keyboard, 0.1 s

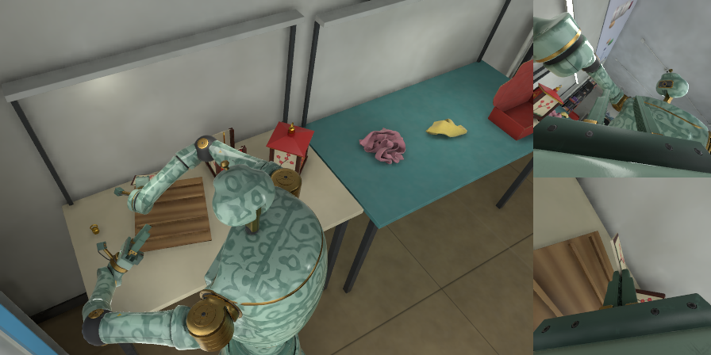R -430 1260 1011, -17 56 81, -5 -83 56, 3. L -355 1148 724, 62 -63 46, 17 -47 -87, 40. Base. Camera 1445, 2 77 64, 100 -3 0

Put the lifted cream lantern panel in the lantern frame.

R> d7 r12 s13 k6 e1 j1 x3 L> a8 f9 s6 i1 q2 l4
